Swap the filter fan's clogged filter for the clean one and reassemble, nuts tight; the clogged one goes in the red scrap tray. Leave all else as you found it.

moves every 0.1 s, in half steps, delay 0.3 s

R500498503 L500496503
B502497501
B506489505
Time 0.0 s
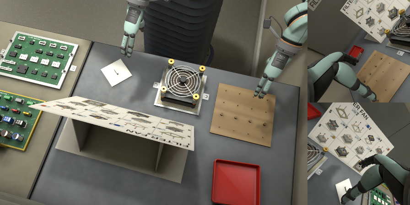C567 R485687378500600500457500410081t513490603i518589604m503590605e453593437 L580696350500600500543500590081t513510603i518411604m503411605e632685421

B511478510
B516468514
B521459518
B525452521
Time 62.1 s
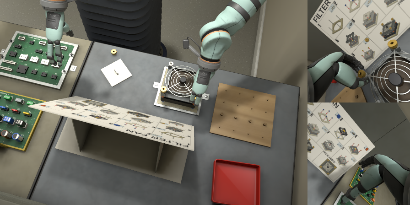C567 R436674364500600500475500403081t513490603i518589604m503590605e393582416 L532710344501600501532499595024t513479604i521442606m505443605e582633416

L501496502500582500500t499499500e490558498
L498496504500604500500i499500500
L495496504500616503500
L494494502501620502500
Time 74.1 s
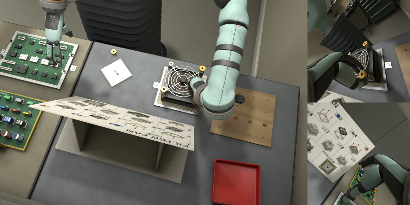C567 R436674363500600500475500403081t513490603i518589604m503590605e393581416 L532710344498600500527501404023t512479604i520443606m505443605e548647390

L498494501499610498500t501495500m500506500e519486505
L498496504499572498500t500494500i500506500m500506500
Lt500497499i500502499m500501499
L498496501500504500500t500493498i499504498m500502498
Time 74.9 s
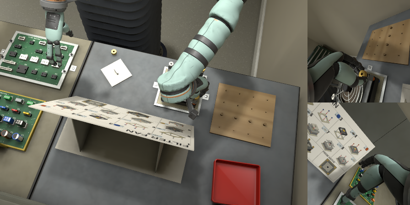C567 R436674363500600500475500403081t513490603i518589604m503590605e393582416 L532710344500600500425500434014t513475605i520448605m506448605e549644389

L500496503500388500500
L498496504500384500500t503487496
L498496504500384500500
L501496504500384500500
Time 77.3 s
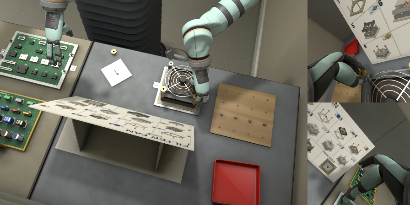C567 R436674364500600500475500403081t513490603i518589604m503590605e393581416 L532710344499600500458499591013t513474604i521448606m505449605e578645415

L500496503
hold
hold
L497492503t502489497i498507498m500503499
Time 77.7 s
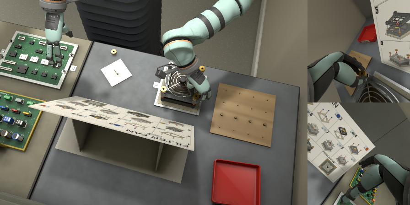C567 R436674363500600500475500403081t513490603i518589604m503590605e393582416 L532710344499600500419500559013t513474604i521448606m505449605e568656409

L497486503t502491498i498506498m500502499
L500476503t502493498
L500466503t502493498i499505498m500501499
L498470504t501494498
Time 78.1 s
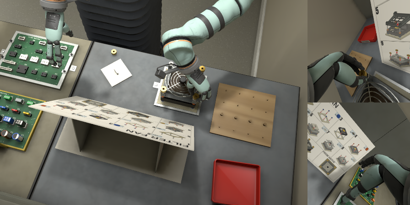C567 R436674364500600500475500403081t513490603i518589604m503590605e393582416 L532709344500600500420500559013t513474604i520448606m505449605e567656408

L498484504i499504499m501501500
Lt500495499
hold
hold
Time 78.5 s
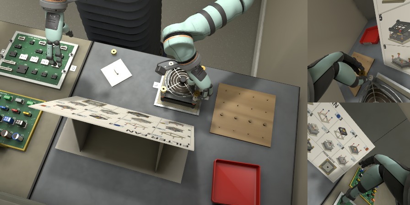C567 R436674364500600500475500403081t513490603i518589604m503590605e393581416 L532704344500600500420500560014t514474604i520448605m505449605e568653408

L480496507500514500500m500501500
L451496513499534498500t501495499
L423496517499554498500
L400494521500572500500
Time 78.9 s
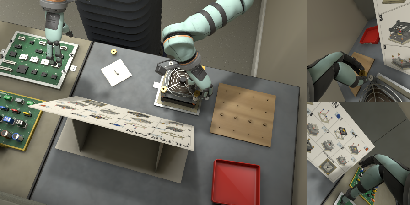C567 R436674363500600500475500403081t513490603i518589604m503590605e393582416 L531704344500600500421500561014t513475605i520448606m506449605e568653408

L389494523501580502500e490500488
L387494524500582503500e487498485
L387494524498582501500e480500483
L387494524500582500500
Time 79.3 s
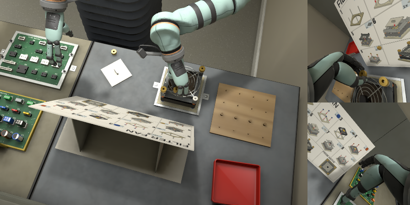C567 R436674364500600500475500403081t513490603i518589604m503590605e393581416 L513703347501600500455500589015t513475605i520448606m506448606e567655407

L387494524501582502500
L387496524501584502500
L397514521501588502500
L416542518501594502500
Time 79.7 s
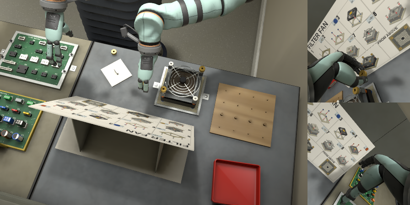C567 R436674363500600500475500403081t513490603i518589604m503590605e393581416 L489703352501600500516500599015t513475605i520448606m506448606e563655403

L446570514501592502500t500495499i500504499m500501499
L477592506501586502500
L496588501500570503500
L502566499500550503500
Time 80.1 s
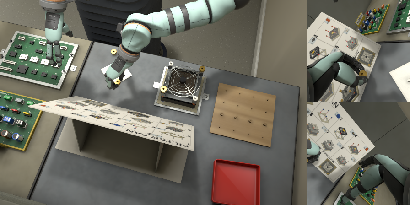C567 R436674363500600500475500403081t513490603i518589604m503590605e393581416 L468710356501600500574499567015t513475605i520448606m506448606e555655397

L500544500500528503500
L498528504498512501500t500496499
L500516503t500498500i499502500
Lt501500500i500499500m500499500
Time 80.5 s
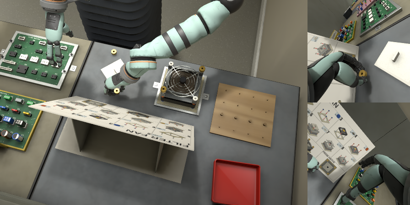C567 R436674363500600500475500403081t513490603i518589604m503590605e393581416 L467727356500600501597500526014t513475605i521448606m506448605e549656394

L500498503500500500500t500501500
Lt500502500i500498500m500498500
L498496501t500502500i500498500m500497500
Lt500503500i500496500m500496500
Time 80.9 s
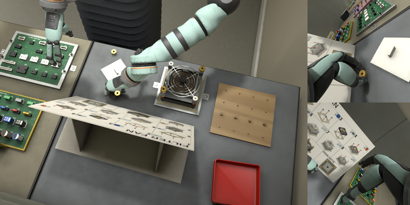C567 R436674364500600500475500403081t513490603i518589604m503590605e393581416 L467731356500600500597500523016t513476605i521447606m506448605e547659395

Lt500504500i500494500m500495500
Lm500496500
Li499498499
hold
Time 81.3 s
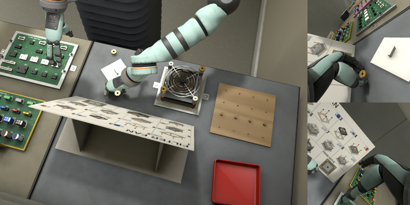C567 R436674363500600500475500403081t513490603i518589604m503590605e393581416 L467731356500600500597500523022t513478605i521444606m506444605e547659395

hold
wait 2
L500468503500512500500
L500438503500528500500t500499499i500501500m500501500
L500424503499558498500
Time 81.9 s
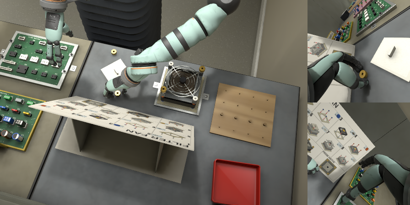C567 R436674363500600500475500403081t513490603i518589604m503590605e393581416 L467731356500600500597500523028t513481605i520441605m506441605e547659395

L498420501499586498500t500499500
L501420502502600499500
L507424502503604500500
L523440499503604500500
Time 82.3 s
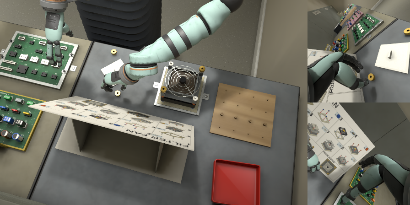C567 R436674364500600500475500403081t513490603i518589604m503590605e393581416 L468718356500600499600500491026t513480604i520442605m506442605e548653392

L541460497502604499500
L560478494502602499500
L574490492499602498500
L580496493499604498500
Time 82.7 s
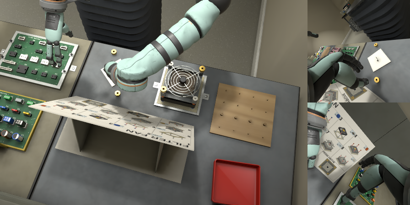C567 R436674363500600500475500403081t513490603i518589604m503590605e393581416 L471705355500600500565500424026t513480605i520442605m506442605e537646385

L582498491500604497500
L580500490500604497500e502486496
L578500490499602496500e519476497
L570500493499588496500e528476500
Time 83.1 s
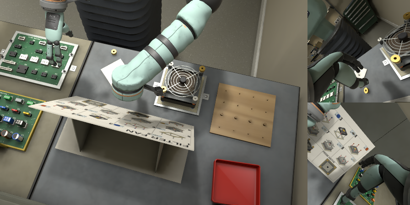C567 R436674363500600500475500403081t513490603i518589604m503590605e393581416 L488703353499600500492500400026t513480605i520442605m506442605e530642382

L557498496500570497500e531480503
L533496499502542499500e518488503
hold
hold
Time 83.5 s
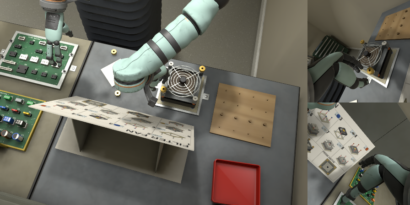C567 R436674363500600500475500403081t513490603i518589604m503590605e393581416 L504704351500600500430500429025t513480605i520442605m506442605e535638382

L497498503
L497500503
L500512503
L500526503497500500500
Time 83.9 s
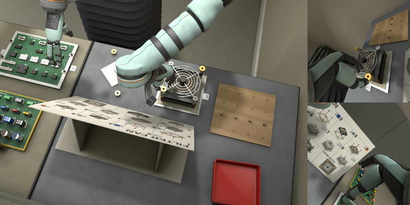C567 R436674363500600500475500403081t513490603i518589604m503590605e393581416 L506704350500600501422501438025t513480605i520442605m506442605e537636382

L498528504
L500524503
L500512503
hold
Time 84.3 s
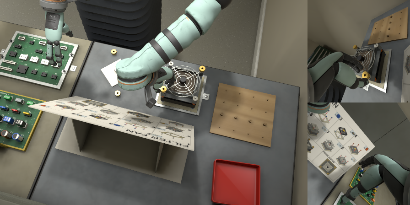C567 R436674363500600500475500403081t513490603i518589604m503590605e393581416 L506708350500600500422500438025t513480605i520442605m506442605e537639383

hold
Lt500496500i500501500m500503500
Lt500494500i500504500m500505500
Lm500505500
Lt500494500i500504500m500505500
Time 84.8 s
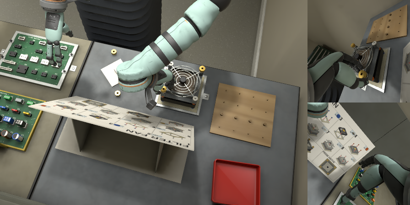C567 R436674363500600500475500403081t513490603i518589604m503590605e393581416 L506711350500600500422500438025t513480605i520442605m506442605e536642383

Lt500500499i500504500m500505500
Li500504500m500505500
Li500502500m500500499
Lt501491499i500500499m499502499
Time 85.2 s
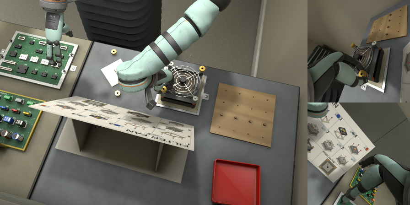C567 R436674363500600500475500403081t513490603i518589604m503590605e393581416 L506711350500600500422500438016t513475605i520446605m506447606e536642383

Lt501485497i500502499m499504498
Lt501482495i499504498m499507497
Lt501486496
Lt501486496
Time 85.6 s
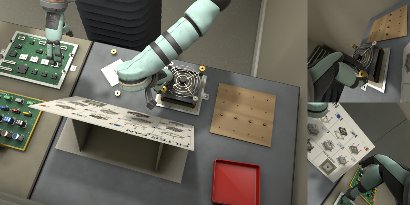C567 R436674364500600500475500403081t513490603i518589604m503590605e393581416 L506711351500600500422500438015t513476605i520448605m505449605e536642383

Li499505499
L500496503
hold
L500496503500492500500
L500496503500450500500
L500496503500406500500
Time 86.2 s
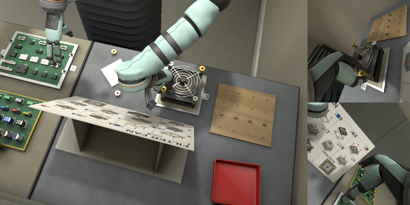C567 R436674363500600500475500403081t513490603i518589604m503590605e393581416 L506711350500600500422500438013t513474605i519447605m505449605e536642383

L500496503500386500500
L500496503500382500500
L501496504498382501500
L501496504498382501500
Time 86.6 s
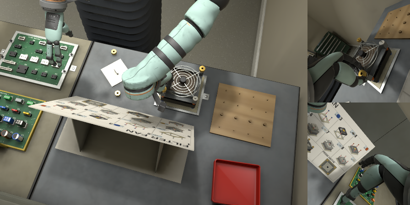C567 R436674363500600500475500403081t513490603i518589604m503590605e393581416 L506711350501600500449500414013t512474605i519448605m505449605e535641383

L498496504500382500500
L498496504501384502500e581490537
L498496504500382503500
L498496504498382501500
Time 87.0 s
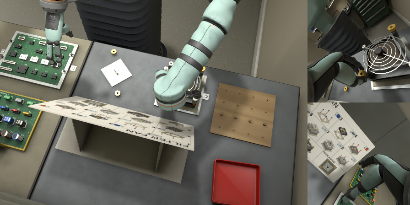C567 R436674363500600500475500403081t513490603i518589604m503590605e393581416 L506711350501600500536499407013t511474605i519448605m505449605e545641386

L498496504498382501500
L498496504498386501500
L498496504498408501500e533458524
L498496504498432501500
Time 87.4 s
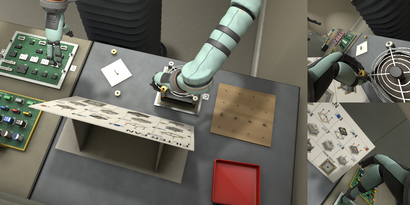C567 R436674363500600500475500403081t513490603i518589604m503590605e393581416 L506711350501600501595499469013t512474605i519448605m505449605e563637396

L497496503498440501500i499506498
L497496505500444500500
L495496507501442502500e513518515
L495496504500436503500e523560533
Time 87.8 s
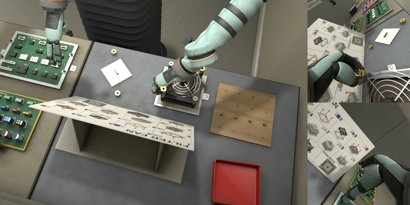C567 R436674364500600500475500403081t513490603i518589604m503590605e393581416 L507711350501600501592499538013t512473605i520447605m505449605e572629402

L498496504498432501500e517568533
L498496504499422498500t505486495
L497496503499402498500
L497496503499386498500
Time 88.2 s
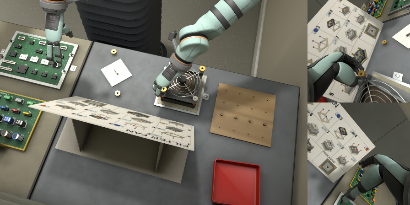C567 R436674363500600500475500403081t513490603i518589604m503590605e393582416 L506711350500600501566499575013t510473605i519448605m505449605e574631405

L498496501499382498500
L498496501499382498500t502492498i500504499m500504499
L498496501499382498500t500499500i500501500m500501500e416562466
L497494503500428497500t499501500i500499500m500499500
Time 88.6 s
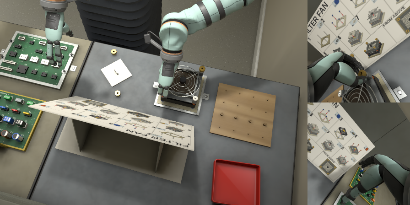C567 R436674364500600500475500403081t513490603i518589604m503590605e393582416 L507711351499600501501499600013t512473604i520447605m505449605e571645406

L497494503500520497500t500501500i500498500m500498500
L500498503500590497500t501501500i500497500m500498500
L501496504499614498500t500502500i500497500m500498500
L501496504500618500500i500499500m500498500
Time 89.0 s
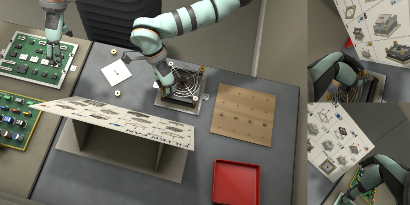C567 R436674363500600500475500403081t513490603i518589604m503590605e393581416 L506710350499600500432499573015t511475605i520447605m505448606e558657400

L500496503502620499500t500502500m500498500
L500496503500612500500e531428506
L498496501500592503500
L498496501501576502500e495442478
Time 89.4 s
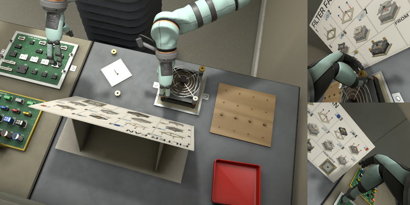C567 R437674364500600500475500403081t513490603i518589604m503590605e393581416 L506711350500600500502500600020t512477605i520444605m505445606e571646407

L500494503500570500500i500499500
L503494500500566500500m501500500
L502494499500564500500e489516491
L497494500500566500500
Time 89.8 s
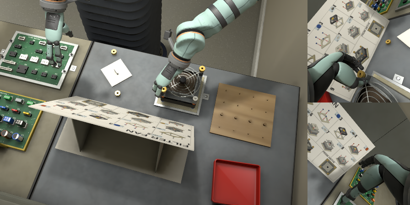C567 R436674363500600500475500403081t513490603i518589604m503590605e393581416 L506711351501600501573499569022t512478605i520444605m505444606e574629404

L498496504501580502500
L497496503501600502500
L497496503501612502500
L494496502500616500500
